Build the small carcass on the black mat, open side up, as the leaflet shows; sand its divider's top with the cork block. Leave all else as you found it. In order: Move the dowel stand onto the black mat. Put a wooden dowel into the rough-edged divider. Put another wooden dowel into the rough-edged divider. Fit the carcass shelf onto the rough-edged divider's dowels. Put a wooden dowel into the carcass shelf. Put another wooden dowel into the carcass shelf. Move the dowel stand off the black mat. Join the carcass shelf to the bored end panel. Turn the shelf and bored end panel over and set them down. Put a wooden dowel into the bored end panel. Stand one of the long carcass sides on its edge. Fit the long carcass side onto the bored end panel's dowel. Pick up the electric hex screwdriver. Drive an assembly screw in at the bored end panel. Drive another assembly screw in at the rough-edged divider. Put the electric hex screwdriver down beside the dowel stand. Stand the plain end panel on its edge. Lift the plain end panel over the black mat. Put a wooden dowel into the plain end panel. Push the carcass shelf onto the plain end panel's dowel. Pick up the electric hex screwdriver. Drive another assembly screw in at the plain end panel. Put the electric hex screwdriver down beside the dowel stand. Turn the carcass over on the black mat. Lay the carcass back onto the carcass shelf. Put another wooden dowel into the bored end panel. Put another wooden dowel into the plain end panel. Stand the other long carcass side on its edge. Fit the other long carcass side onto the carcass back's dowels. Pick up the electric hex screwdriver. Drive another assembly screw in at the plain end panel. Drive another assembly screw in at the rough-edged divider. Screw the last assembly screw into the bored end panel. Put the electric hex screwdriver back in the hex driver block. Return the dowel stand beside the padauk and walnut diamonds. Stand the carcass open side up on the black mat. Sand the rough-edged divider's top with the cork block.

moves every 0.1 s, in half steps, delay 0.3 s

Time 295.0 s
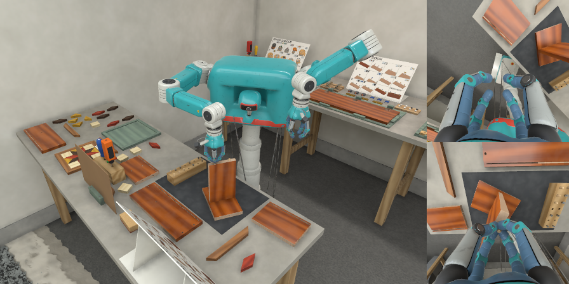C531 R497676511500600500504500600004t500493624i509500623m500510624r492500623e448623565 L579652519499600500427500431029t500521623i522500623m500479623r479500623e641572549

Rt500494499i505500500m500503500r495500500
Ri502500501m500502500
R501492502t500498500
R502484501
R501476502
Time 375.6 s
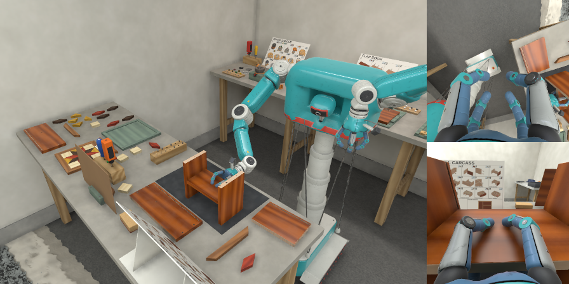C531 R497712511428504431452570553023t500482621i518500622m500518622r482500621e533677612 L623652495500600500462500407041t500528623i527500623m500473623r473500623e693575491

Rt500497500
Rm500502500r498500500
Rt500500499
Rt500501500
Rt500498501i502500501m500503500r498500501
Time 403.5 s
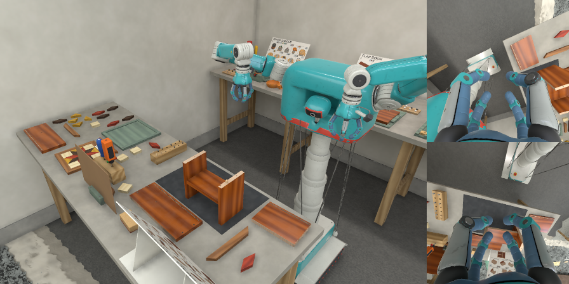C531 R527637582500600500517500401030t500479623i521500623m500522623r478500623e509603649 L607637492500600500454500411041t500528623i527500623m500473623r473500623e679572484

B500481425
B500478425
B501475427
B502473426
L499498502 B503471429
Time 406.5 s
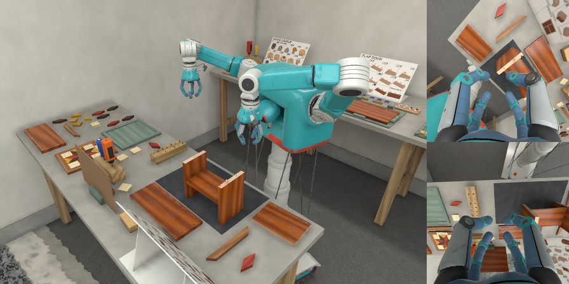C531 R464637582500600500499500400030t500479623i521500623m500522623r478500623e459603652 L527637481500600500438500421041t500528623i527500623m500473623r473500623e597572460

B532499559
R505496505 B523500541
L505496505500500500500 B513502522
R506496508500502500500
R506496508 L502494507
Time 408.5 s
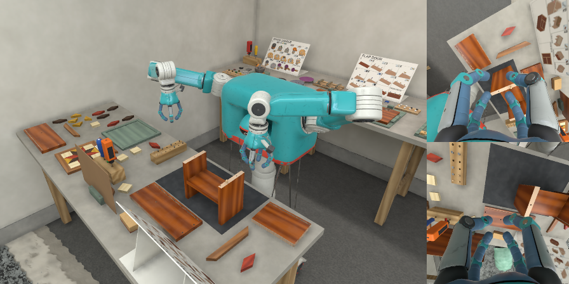C531 R449650550501600501519500402030t500478623i521500623m500522623r478500623e428620615 L532650463500600500456500410041t500528623i527500623m500473623r473500623e604592450

R502538501e497548495 L502536501e497556489
R502536501e497546495 L502536501e497556489
R501536502e497548495 L502536501e497556489
R501534502e497548495 L501534502e495556488
R502532501e497544495 L501534502e495556488
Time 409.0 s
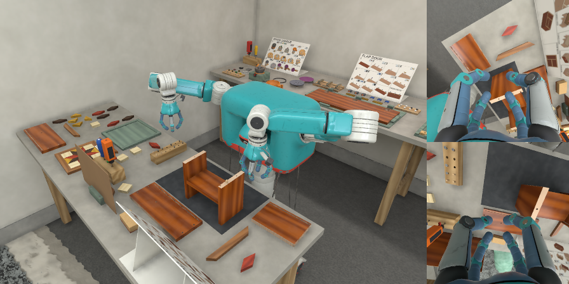C531 R449661550500600501519500402030t500478623i521500623m500522623r478500623e427633614 L532661463500600500456500410041t500528623i527500623m500473623r473500623e603608447

R502532501e498544493 L502532501e495558488
R501526502e498544491 L502524501e493560488
R501512502e498530493 L502512501e492546490
Re499512496 Le496522493
L501496502
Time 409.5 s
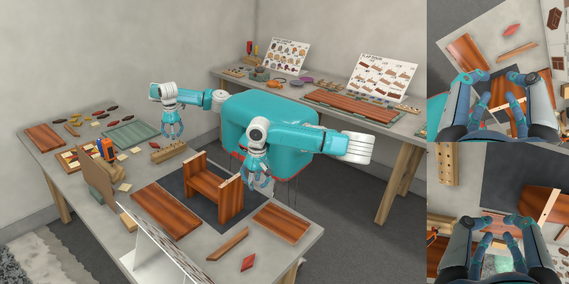C531 R449670550500600501519501402030t500479623i521500623m500522623r478500623e426646612 L532671463500600500456500410041t500528623i527500623m500473623r473500623e602624444

hold
hold
R498502499500502500500t500499500i501500500 L500500500500502500500t500501500i501500500m500499500r499500500
R482518491500508494500t500491500i509500500m500509500r491500500e500496515 L494504500499518502500t500509500i509500500m500490500r491500500
R461540482497518487500t500483500i518500500m500517500r483500500e500498523 L485506502501536504500t500517500i518500500m500482500r482500500
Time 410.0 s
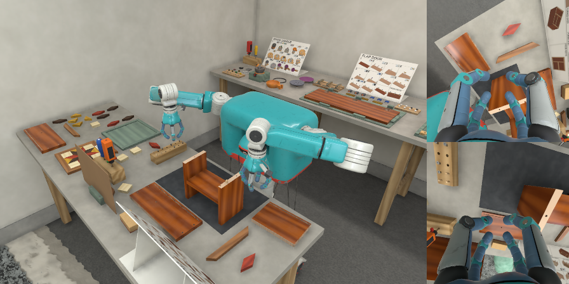C531 R449671550500600501519500402030t500478623i521500623m500522623r478500623e426647611 L532671463500600500456500410041t500528623i527500623m500473623r473500623e601626443

R439562474496528483500t500476500i524500500m500524500r476500500e498512522 L476510504502552507500t500519500i520500500m500480500r480500500
R426576466495534478500t500480500i521500500m500521500r479500500e495532511 L472512503504562507500
R423580463494534476500 L472514503504568507500t500507500
R423580463496534476500 L470512503504568509500
R422580465495536478500 L472512503504568509500
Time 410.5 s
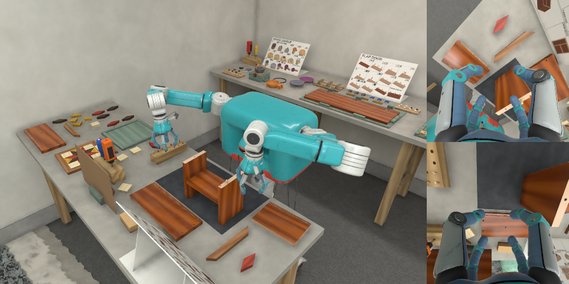C531 R437684544514599497499497400073t500456623i543500624m500542624r457500624e425650615 L527673463496600503426499433079t500547623i546500623m500454624r454500624e598629442

R424580466495536478500 L472514503504568509500
R424580466495536478500 L472514503504568509500
R427578464495534478500 L470516503502568509500
R438568469495530480500 L464522503501568513500
R452550477495522486500 L456526503500568516500
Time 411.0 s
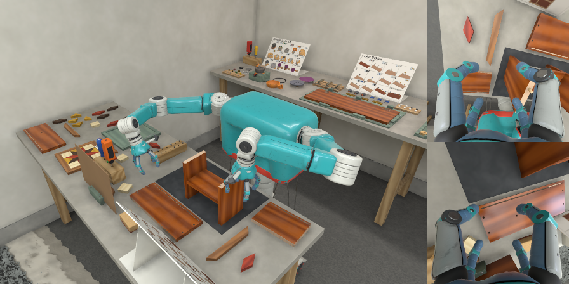C531 R416706533533593485465498406085t500451623i549500624m500549623r451500623e425665608 L519678464492599511401493491084t500549623i549500623m500451623r451500623e592636440

R474524487498512493500 L453530504497568518500
L453532504497568518500
L453532504499566518500e465532501
L454534502499566518500e464530503
L454534502497566518500
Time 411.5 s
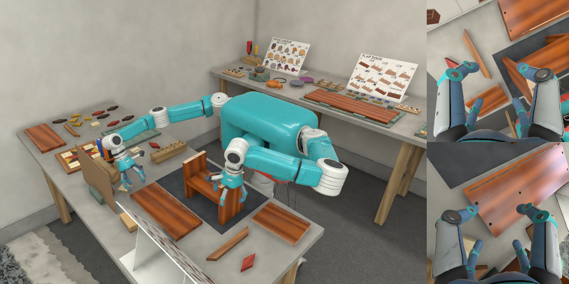C531 R405718528541588477450501413085t500451623i549500624m500549623r451500623e427671598 L506686465488598518417480553084t500549623i549500623m500451623r451500623e583645439

L454534502497566518500
L451536504497568520500
L451534504496566522500
L454534502493564525500
L456534503493564527500
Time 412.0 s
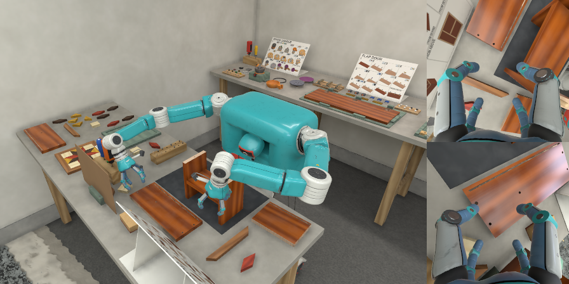C531 R405718528541588477450500413085t500451623i549500624m500549623r451500623e427671598 L493696466485595526469470590084t500549623i549500623m500451623r451500623e572654440

L456534503493564527500
L454536502493564527500
L454536502493562527500
L456536503491564529500
L456534503491564529500
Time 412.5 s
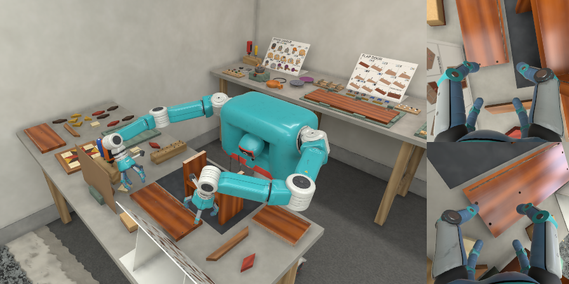C531 R405718528541588477450500413085t500451623i549500624m500549623r451500623e427671598 L480707467479592532534476591084t500549623i549500623m500451623r451500623e563664444

L454534502493562527500
L462530503494552521500
L472522503495540517500
L485508502497522512500
hold
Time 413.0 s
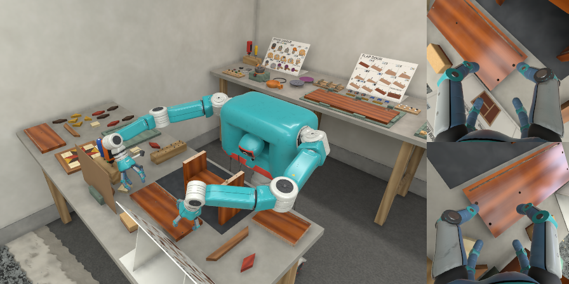C531 R405718528541588477450500413085t500451623i549500624m500549623r451500623e427671598 L467717467477589539581495558084t500549623i549500623m500451623r451500623e552671452

hold
hold
R510530494499502502500 L495530513500502500500
R520558487 L488560524
R521554485 L486554523
R516532486498500499500e504512493 L487532517
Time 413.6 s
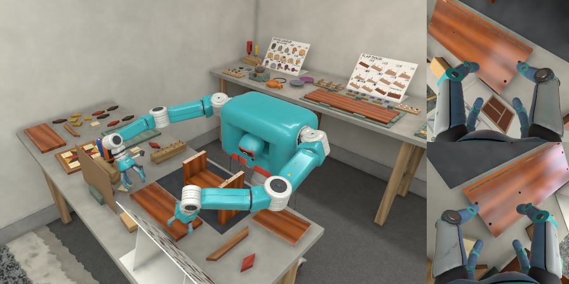C531 R405719528541588476450500414085t500451623i549500624m500549623r451500623e427673599 L465719468476588541587500550084t500549623i549500623m500451623r451500623e549674454

R513514489 L490514514
R513500491 L490502514
R511498490 L491496512
R510498492 L494496509
R508498494r503500500
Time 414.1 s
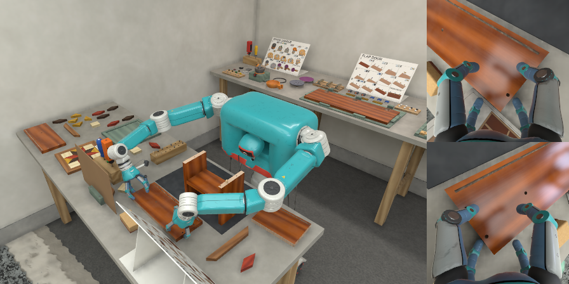C531 R410730524540588476449499414085t500451623i549500624m500549623r451500623e428677597 L461730473477588541587500549084t500549623i549500623m500451623r451500623e545678459

Lr504500500
Rr506500501 L499498504r506500500
Rr507500501
Rr508500501 Lr507500500
R505498495 L497498505r508500501
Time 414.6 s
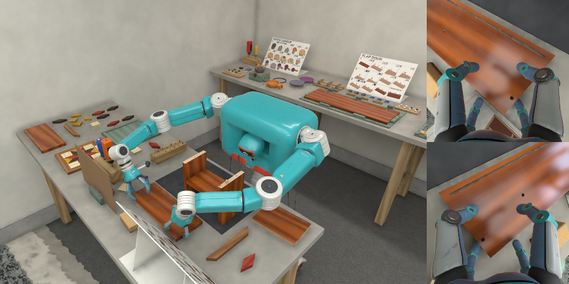C531 R411729523539589476449500414085t500451623i549500624m500549623r446500623e428677597 L460730474477589541587500550084t500549623i549500623m500451623r447500623e545678459

R508498494r509500501 L497496505
R506496493r510500501 L497494505r509500501
R504494493r512500501 L495492505r510500501
R503488490r513500500 L491486502r512500500
R501480488r514500500 L490480499r513500500
R500472485r515500500 L488472499r514500500
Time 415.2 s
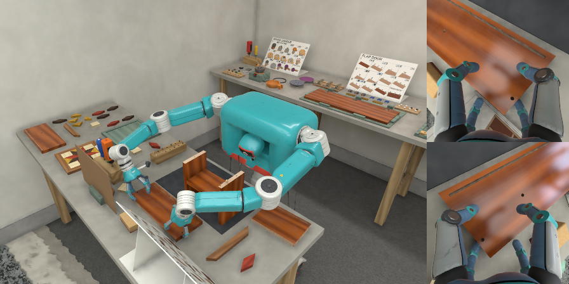C531 R410729522539589476449500414085t500451623i549500624m500549623r446500623e428677596 L460730474477589540587499550084t500549623i549500623m500451623r446500623e544677460

R498466485r516500500 L488464499r516500500
R496460484r517500500 L486460498r517500500
R496458484r518500499 L486456498r518500500
R498454483r519500499 L487452501r519500499
R501452488r519500499 L491450504r520500499
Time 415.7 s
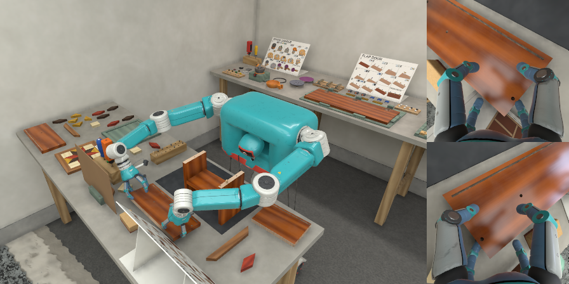C531 R409724520540589476449500414085t500451623i549500624m500549623r446500623e429673592 L458725472478589540587499550084t500549623i549500623m500451623r445500623e541673462

R511452497r520500499 L500452515r522500499
R523456508 L512454526r523500499
R532460519r521500499 L522460535r524500499
R538466522496498499500r522500498 L525466538499502504500r525500498
R540474527490498506500r523500498 L529472541493502511500r526500498
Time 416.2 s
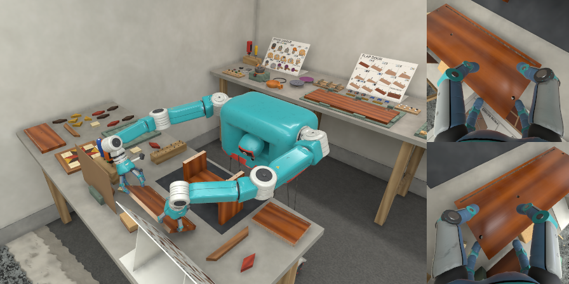C531 R407714519539589476448500414085t500451623i549500624m500549623r446500623e428669592 L457714471478589540587499550085t500549623i549500623m500451623r445500623e541668461

R542480530482498514500r523500498 L533478542485502519500r525500498
R538486537478500519500r500500501 L538488535480500520500r494500501
R537490534478500521500r487500502 L536492536480500520500r484500502
R536496530480500520500r485500502 L530498537482502520500r483500502
R535500524481500516500r489500501 L524502533485502519500r490500500
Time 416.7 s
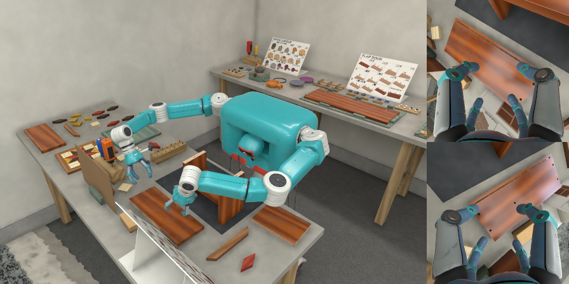C531 R417707526532589469449488415085t500451623i549500624m500549623r467500621e425668613 L464708480469590532586512549085t500549623i549500623m500451623r469500621e553667450

R529504516487500511500r494500500 L518504527488500513500
R520504509492500508500 L511504521492500508500
R514504504 L503504513495500505500r499500500
R509504498 L498504508
R507502496 L496500507
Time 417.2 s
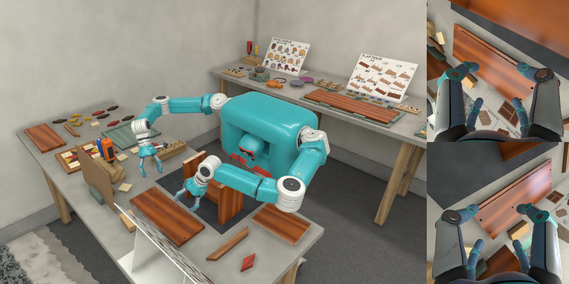C531 R425708532518587454453467418085t500450623i549500624m500549623r451500624e426668628 L470708488455587520583533545085t500549623i549500623m500451623r452500623e559667446

R505498495 L497498505
hold
R502498501 L499498502
hold
hold
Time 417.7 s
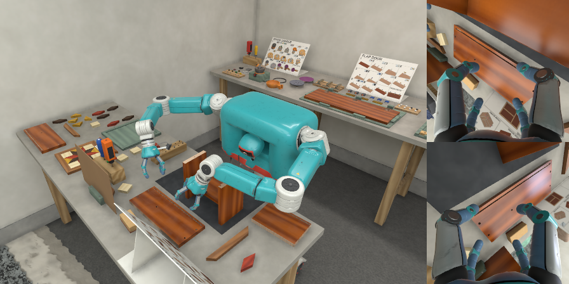C531 R427709531518587454453466419085t500450623i549500624m500549623r451500624e426669628 L469709490454587518583534545085t500549623i549500623m500451623r451500623e558667447

R486502492505500495500 L501502482505500495500
R467510483511500488500 L500510459511500488500
R453518473517498484500 L498518435517500484500
R446520467520498480500 L496522427519500482500
R446520467520498478500 L495522424519500482500
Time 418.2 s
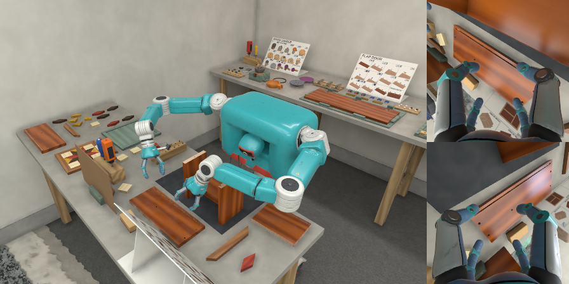C531 R424710530520588456452470418085t500450623i549500624m500549623r450500624e426670623 L469710487456588521583531546085t500549623i549500623m500451623r451500623e559668447

R448522470520500480500 L496522429517500482500
R461532473516500486500 L495532439517498482500
R479546476511500490500 L490544450514498485500
R497552481505500495500 L488554476508500492500
R508548486 L487556503
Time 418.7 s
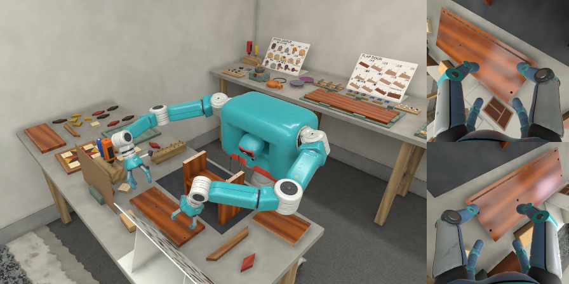C531 R411716522538588472450494414085t500450623i549500624m500549623r450500624e427673597 L468717468472589536587508549085t500549623i549500623m500451623r451500623e555672450

R511534490 L488542513
R510518492 L491522510
R510506492 L491506510
R511500490 L491500510
R511498490 L491496512
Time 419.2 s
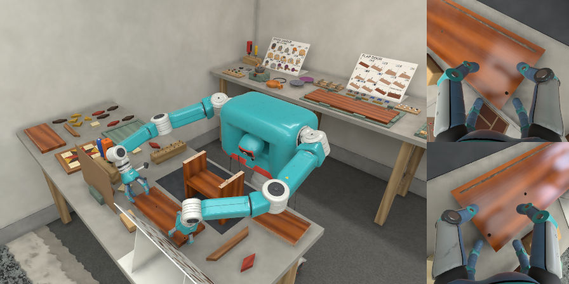C531 R411729517541588476450499413085t500450623i549500624m500549623r450500624e431678590 L465731465477588541587500549085t500549623i549500623m500451623r451500623e548678456

R511498490 L491496512500500500500
R511498490500500500500r503500500 L491498512
R511498490 L491498512r506500501
R510500492r507500501 Lr509500501
R508500494r509500501 Lr511500501
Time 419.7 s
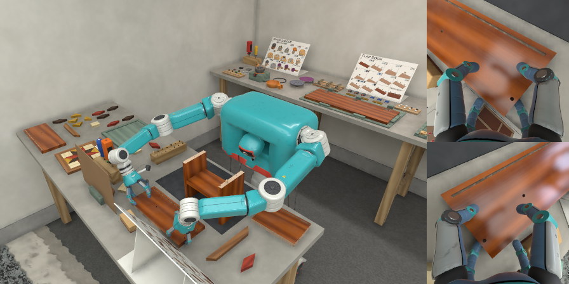C531 R413729515540589476450500414085t500450623i549500624m500549623r446500623e431678588 L463731467477589540587500550085t500549623i549500623m500451623r445500622e546677458

Rr511500501 L494500507r513500501
Rr513500501 Lr515500501
Rr514500501 Lr516500501
Rr515500501 Lr517500501
Rr516500501 Lr519500501
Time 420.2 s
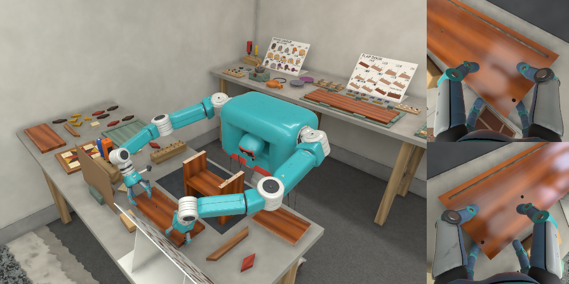C531 R414729515539589477449500414085t500451623i549500624m500549623r444500622e431678588 L462731467477589540586499550085t500549623i549500623m500451623r443500622e545677458

Rr517500501 L496498509r520500501
R508498494r519500501 L495496511r521500501
R508494494r519500501 L495494511r522500501
R508488494r520500501 L497488512r523500500
R509482496r521500501 L497482512r524500500
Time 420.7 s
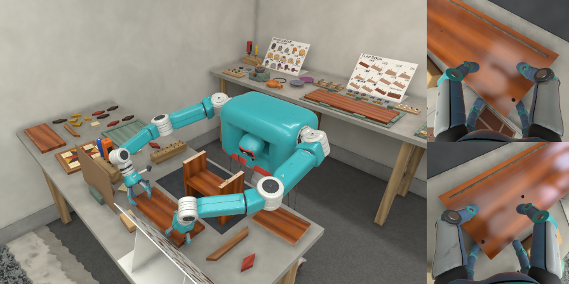C531 R413729515539589477449500414085t500451623i549500624m500549623r445500622e431678588 L462731467478589539586499551085t500549623i549500623m500451623r445500622e545677458

R509474498r523500500 L496472514r525500499
R508466500r524500499 L496464515r525500499
R506460500r525500499 L492460516r526500498
R502458501r525500498 L489456518r527500498
R499454504r526500498 L490452522
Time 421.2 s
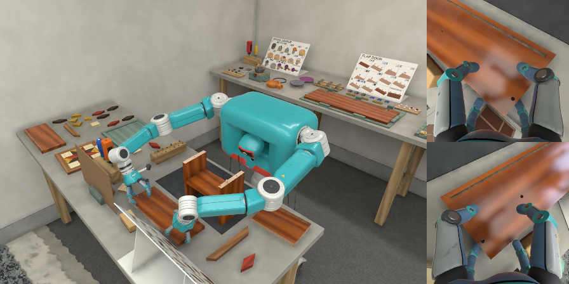C531 R413726515539589477449500414085t500451623i549500624m500549623r445500623e430676590 L462728467478589540586499550085t500549623i549500623m500451623r446500623e546675457

R502452507r526500497 L492450525r528500497
R506452510r526500497 L493450527r528500497
R509456515r526500497 L496454530
R511460515r526500497 L497458534r528500496
R514464518r526500497 L501464535r528500496
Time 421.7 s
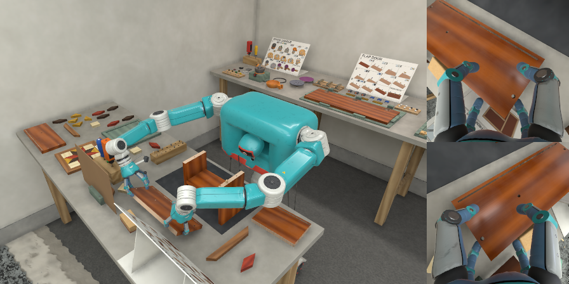C531 R411716518539589477449500414085t500451623i549500624m500549623r448500623e428672593 L461718470477589540586499550085t500549623i549500623m500451623r448500623e546670457

R523470523491498504500 L511470538496502509500r528500496
R534476527482498512500r527500497 L524474543487502517500
R544482530477498519500 L531480547484502523500r527500496
R546486531475498518500 L531486547483502525500
R542492528477498517500 L530492543483502525500
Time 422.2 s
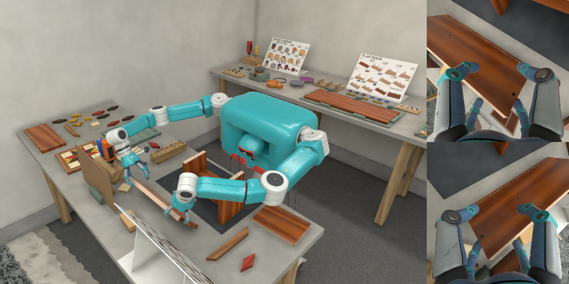C531 R413709525536590474449495414085t500450623i549500624m500549623r450500623e426670606 L463711476475590536586504550085t500549623i549500623m500451623r450500623e551667452

R539498525478498515500 L529498541484502523500
R534502519483496510500 L522502535489502518500
R528504511488496507500 L513504528493504513500
R518506503491498502500 L505506520r523500497
R513508499 L500506515r522500498
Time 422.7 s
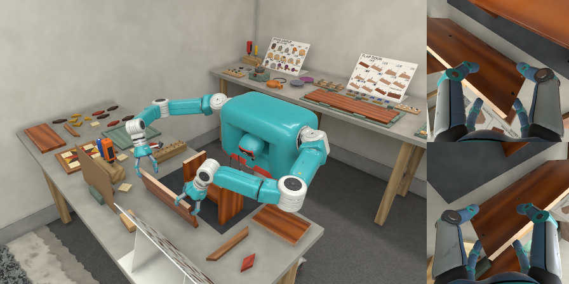C531 R421707533519588457452470418085t500450623i549500624m500549623r452500623e426671628 L472709484457588520583529548085t500549623i549500623m500451623r453500622e562666445

Rr522500498 L497502512503502503500
R510504494r520500499 L497502510r520500499
Rr519500499
Rr517500499 Lr518500500
Lr517500500
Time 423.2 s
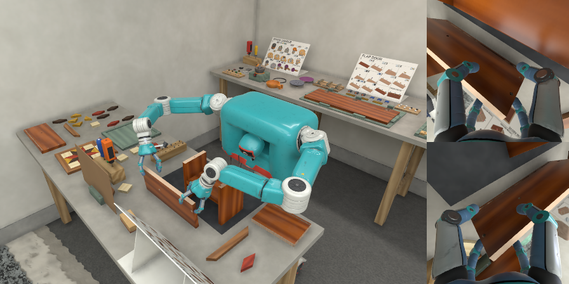C531 R422708535515587454453465419085t500450623i549500624m500549623r455500622e427671631 L474710485455588516582534546085t500549623i549500623m500451623r455500622e563666444

Rr515500500 Lr516500500
Lr516500500
R515502498r514500501 L498500514r515500500
R518504503r514500501 L504502517r515500500
R518504503r513500500 L506502518r515500499
R516502502 L504502516r514500499
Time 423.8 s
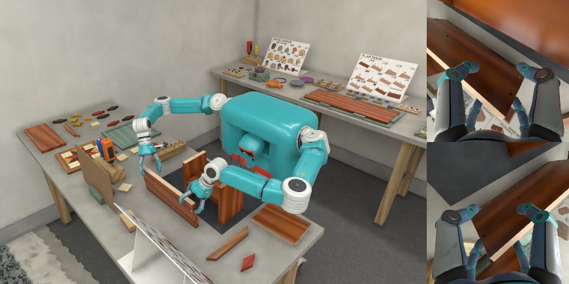C531 R422708536516587454453465419085t500450623i549500624m500549623r454500623e427671631 L474710485454587517582534546085t500549623i549500623m500451623r454500624e563666444

Rr513500500 L501502513
Lr513500499
Rr512500500
Rr512500499 Lr512500500
hold
R509500498r511500499 L497498512r511500500
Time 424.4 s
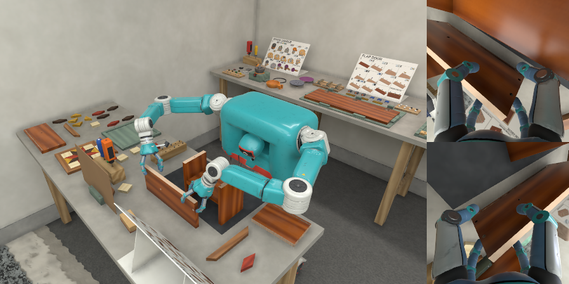C531 R424709537516587454453465419085t500450623i549500624m500549623r453500624e427671633 L475711487454587517582534546085t500549623i549500623m500451623r453500623e564666444

R506498500 L495496513
R499498504 L490496516
R494498509r511500500 L482496520r512500500
R486496515r510500500 L476496527
R480496520 L474496528
R478498521r509500500 L476498529r515500499
R476498521 L477498525
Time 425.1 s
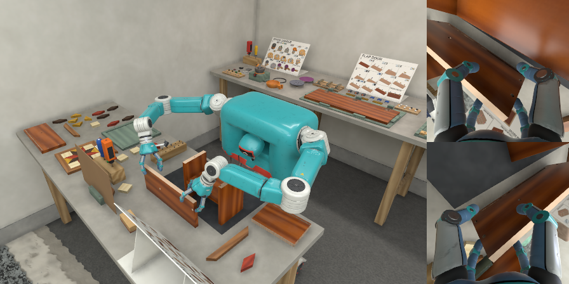C531 R422709539517587454453466418085t500450623i549500624m500549623r452500623e428670634 L473710489455587517582534546085t500549623i549500623m500451623r449500623e560666445

R478500519 L480498522
R485500517r507500500 L483498518
R494500509r505500500 L490498514
R502502501r504500500 L496500509r512500500
Rr503500500 L496500507
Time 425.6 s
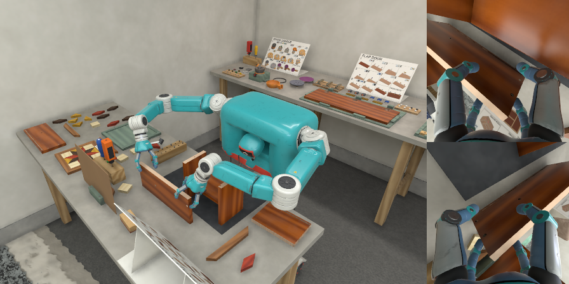C531 R415709544517587453453466418085t500450623i549500624m500549623r455500623e429670638 L468710494455587517582533546085t500549623i549500623m500451623r452500623e555666449

Rr503500500 Lr511500500
Rr502500500
L498498508
Rr502500500 Lr510500501
R498498506r502500500 L504498501
R493496511r502500500 L512494495
R483468518 L520472487r508500500
